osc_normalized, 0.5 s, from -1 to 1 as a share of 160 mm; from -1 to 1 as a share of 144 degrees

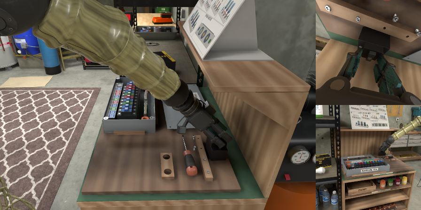R 925 -395 94, 65 -27 -71, 38 92 1, 43. Camera 471 -844 558, 38 77 -50, 90 -44 1

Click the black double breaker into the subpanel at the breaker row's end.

[-0.002, 0.003, 0.068, 0.000, 0.000, 0.000, 0.46]
